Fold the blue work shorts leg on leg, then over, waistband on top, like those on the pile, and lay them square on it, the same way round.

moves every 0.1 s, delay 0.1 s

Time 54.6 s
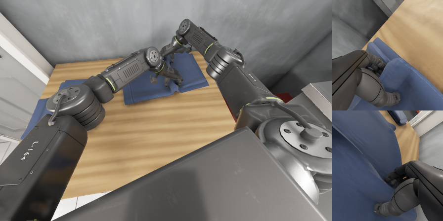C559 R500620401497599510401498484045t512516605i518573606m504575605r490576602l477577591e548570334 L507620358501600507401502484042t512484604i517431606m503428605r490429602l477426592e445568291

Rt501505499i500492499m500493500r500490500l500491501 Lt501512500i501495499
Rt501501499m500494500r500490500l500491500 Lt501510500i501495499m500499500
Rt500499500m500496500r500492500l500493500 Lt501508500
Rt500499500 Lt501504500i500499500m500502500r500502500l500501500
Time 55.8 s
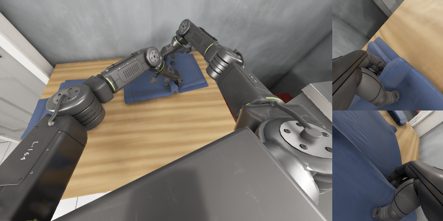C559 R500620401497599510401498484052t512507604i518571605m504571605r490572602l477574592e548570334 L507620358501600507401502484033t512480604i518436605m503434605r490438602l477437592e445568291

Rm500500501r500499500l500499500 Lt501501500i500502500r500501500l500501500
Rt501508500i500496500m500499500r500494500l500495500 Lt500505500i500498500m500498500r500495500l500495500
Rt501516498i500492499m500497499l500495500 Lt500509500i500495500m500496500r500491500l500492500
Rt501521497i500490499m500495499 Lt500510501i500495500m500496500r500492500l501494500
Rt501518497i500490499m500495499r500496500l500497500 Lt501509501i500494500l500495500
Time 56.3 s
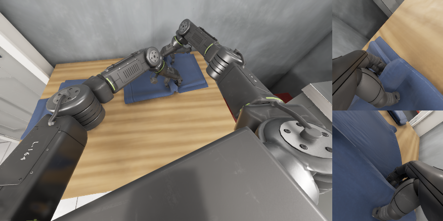C559 R500620401497599510401498484046t512511604i517569605m504570605r490567602l477568592e548570334 L507620358501600507401502484037t512484604i517435605m503433605r490435602l477434592e445568291

Rt501509499m500495500r500495500l500495500 Lt501508500l500497500
Rt500501501r500494500l500494500 Li500496500
Rt500498501i500496500m500497501r500495500l500495500 Lt501502500i500499500m500501500r500501500l500501500
Rt500497501i500498501m500499501r500498500l500498500 Lt501494500i500502500r500506500l500506500
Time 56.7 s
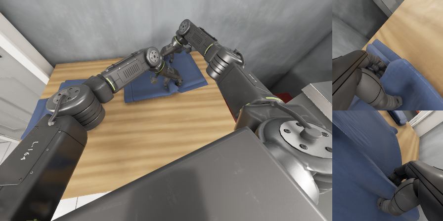C559 R500620401496599510401498484026t513524603i518562605m504564604r490562602l477563592e548570334 L507620358501600507401502484048t512491604i517431605m503431605r490431602l477429592e445568291

Rt500493501i500502500m500502500r500503500l500504500 Lt501486499i500506500m500503500
Rt500489501i500505500m500504500r500507500l500508500 Lt502480497i500510499m500504499
Rt500489501m500504500r500507500 Lm500505499r500502500l500502500
Rt500489501i500505501 Lt501493499m500504500r500504500l500504500
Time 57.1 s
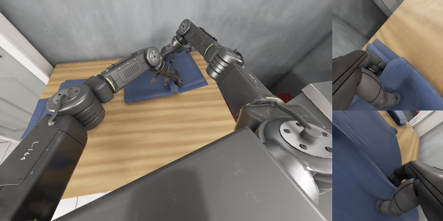C559 R500620401496599510401498484033t512519604i517564605m504565605r490564602l476567592e548570334 L507620358501600507401502484030t513477603i517436605m503435604r490436602l477434592e445568291

Rt500490500i500505500 Lt500500501i500504500r500505500l500505500
Rt501492500i500504500 Lt500503501i500502500l500505500
Rt501493500i500504500 Lt500503501m500502500r500503500
Lt500503501m500501500l500502500
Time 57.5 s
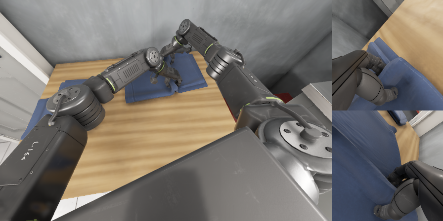C559 R500620401497599510401498484043t512511604i517567605m504567605r490567602l476569592e548570334 L507620358501600507401502484025t513475603i517438605m503437605r490441602l476440592e445568291

Lt500503501
Rt501497501 Lt500503501i500501501r500501500
Rt501498501i501503501 Lt500503501
Rt501502500i500500501r500498500l500498500 Lt500503501l500501500
Rt501509499i500496500m500498500r500495500l500495500 Lm500501501r500501500
Rt501516498i500492499m500496499 Ll500502500
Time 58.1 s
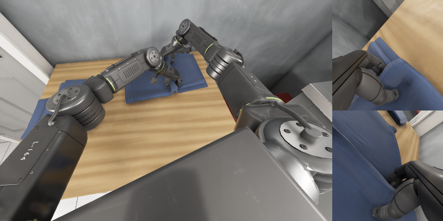C559 R500620401497599510401498484045t512510605i518568606m504567605r490566602l476567592e548570334 L507620358501600507401502484027t512478604i517438605m503438605r490443602l476442592e445568291

Rt501519497i500489498m500495499r500496500l500496500 Lm500501500
Rt501515497i500490498m500494499r500496500l500496500 Lr500499500l501499500
Rt501510498i500492499m500494500r500495500l500495500 Li501503500m500502500r500497500l501496500
Rt501503500i500495500r500495500l501495500 Lt500503501m500502500
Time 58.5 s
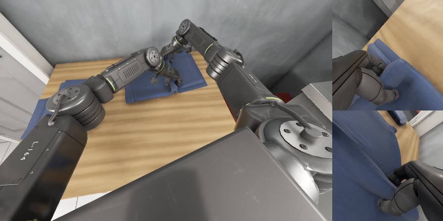C559 R500620401497599510401498484023t513525602i518560604m504562604r490561602l476562592e548570334 L507620358501600507401502484026t512478604i517439605m503439605r490444602l477443592e445568291

Rt500503500i500495500m500496500r500495500l501496500 Lt500501501i500504500m500503500r499500500l500499500
Rt500501500r500496500l500496500 Lt501495499i500504499m500501499r500504500l500504500
Rt500500501i500497500m500498500r500496500l500496500 Lt501488497i500507498m500503499r500505500l500505500
Rt500498501i500499500 Lt502485496i500509498m500504499l500504500
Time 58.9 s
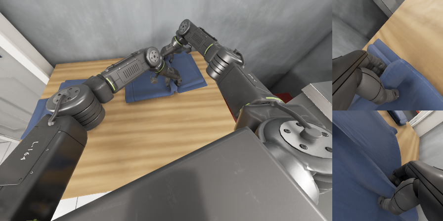C559 R500620401496599510401498484016t513527603i518556604m504557604r490555603l477556592e548570334 L507620358501600507401502484022t513476604i517441605m503442605r489444602l477442592e445568291

Rt500500501i500498500m500499500r500497500l500498500 Lt502486495i500509498
Rt500499500m500499500l500498500 Lt501489496m500503499r500501500l500502500
Rt500502499i500497500m500498500 Lt501491497i500507499m500503500r500502500
Rt501508498i500494499m500496500r500498499
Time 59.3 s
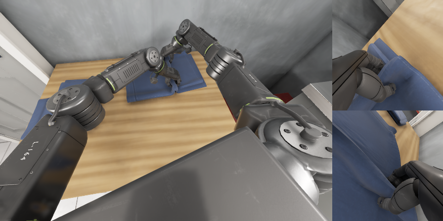C559 R500620401496599510401498484016t513527603i518555605m504556604r490553603l477553592e548570334 L507620358501600507401502484008t513466601i518445604m503446604r490446603l477445592e445568291

Rt501512496i500492498m500495499 Lt501492497i500508498r500502500l500502500
Rt501512496i500492498r500498500l500499500 Lt501491497m500503499r500503499l500502500
Rt501511496m500496499r500498500l500498500 Li500508498l500502500
Rt501510497i499493498
Rr500498500 Lt501490496l500501500
Rt501510497i500493498m500496499r500497500l500498500 Lm500503499r500502500
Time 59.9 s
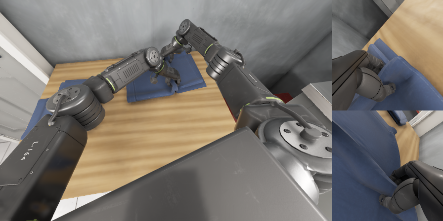C559 R500620401496599510401498484008t513532602i517551604m503552604r489550603l477551592e548570334 L507620358501600507401502484007t513466602i518447605m503447604r489448602l477448592e445568291

hold
Rt501511496i500493498m500496499 Li499508497l500501500
Ri499493498m500496499 Lr500502499
Li500508498
Rm500496499r500497499l500499500
Ri500492498
Rm500496499 Lr500502500
Rt501512496
Rm500495499l500499500
Rr500497499
Rt501513495i500491497l500498500
Rr500496499 Lt502489496
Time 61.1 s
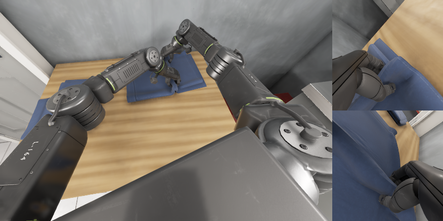C559 R500620401496599510401498484006t513531603i518550605m503550605r489548603l476547592e548570334 L507620358501600507401502484006t513466602i518447605m503447604r489449603l477449592e445568291

hold
Rm501495498
Li500508498m500503499
hold
Lr501503499l500501500
R500499498 L499499498
R500496498 L499495498
R500491498 L499491498m501503499
R500487497 L499487497i499508497
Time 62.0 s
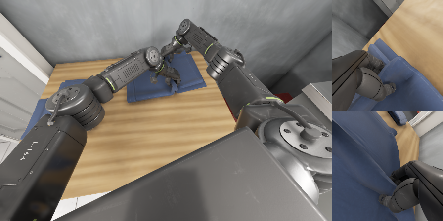C559 R500620401497599510401498484006t513531603i518550605m504550605r489548603l476547592e548570334 L507620358501600507401502484006t513466602i518448605m503448604r490450603l477450592e445568291

R500483496 L499483496
R500481496 L500481496m500503499
R500480496 L500480497e497487501
R499479496 L500479497
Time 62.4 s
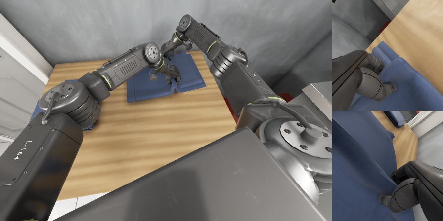C559 R500615400497599510401498484005t513532603i518550605m504550605r489547602l476547592e551569333 L507615357501600507401502484006t513466602i517448605m504448604r490450603l477450592e442565291

R500479496e505487502 L499479497
R500478496e505484503 L499479496
R500479496e505483502 L499479496
R500479497r501498500 L499479496
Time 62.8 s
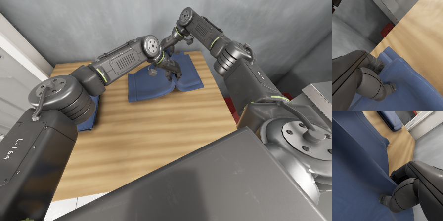C559 R500608399497599510401498484005t513532603i518550605m504550605r489547602l476547592e554564334 L507608356501600507401502484006t513466602i517448605m504448604r490450603l477450592e440560291

R499480497 L499480496
R499482497 L499482497
R499484497e500490500 L499484497
R500486497e500489501 L500486497
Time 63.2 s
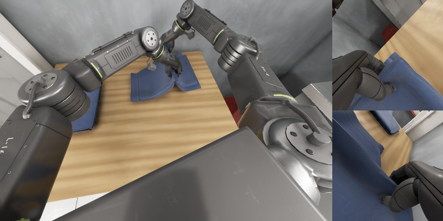C559 R500602399497599510401498484005t513532603i518550605m504550605r489547603l476547592e555562334 L507602356501600507401502484006t513466603i517448605m504448604r490450603l477450592e439558291

R500490497 L500489497
R500494497
L499497498
hold
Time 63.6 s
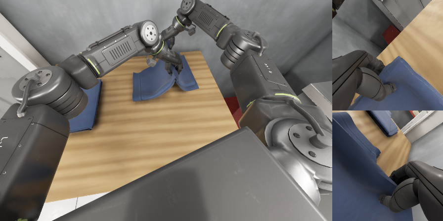C559 R500599399497599510401498484005t513532603i518550605m504550605r489547603l476547592e556559334 L507598356501600507401502484006t513466603i517448605m504448604r490450603l477450592e439556291

hold
hold
R499493497501500501500 L499494497
R499488497 L499488497
R499482496500500502500e501491500 L499483496
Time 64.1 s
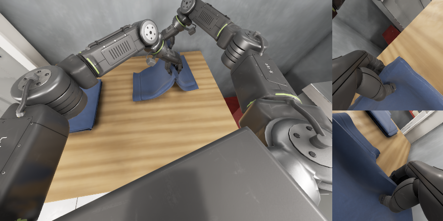C559 R500597399496599510401498484005t513532603i518550605m504550605r489547603l476547592e557558334 L507597355501600507401502484006t513466603i517448605m504448604r490450603l477450592e439555291

R499480496499500503500e500489500 L499480496
R499477495499500503500e501489500 L498478495
R499476495500500504500e502490501 L498476495
R498474494500500504500 L497475494
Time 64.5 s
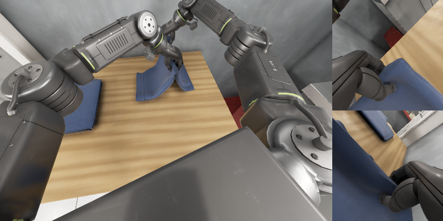C559 R499591398493599509401495484005t513532603i518550605m504550605r489547603l476547592e558555334 L506591355501600507401502484006t513466603i517448605m504448604r490450603l477450592e438553291

R497473494499500504500e502487500 L496473494e497481499
R496473493499500504500e501487500 L496473493e496480498
R496472492499500504500 L495471492e495479497
R495471491499500505500 L494471491e494482497
